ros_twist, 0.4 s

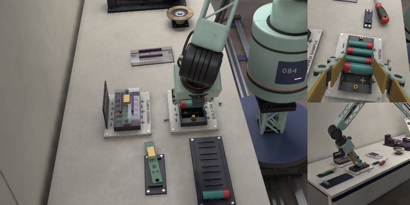R 485 -451 79, -56 0 -83, 1 100 0, 69. Camera 1418 -556 933, -74 -1 -68, 4 100 -6

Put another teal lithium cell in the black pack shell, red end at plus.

twist: {linear: {x: 0.000, y: 0.000, z: -0.041}, angular: {x: 0.00, y: 0.00, z: 0.01}}
gripper: {position: 0.060}
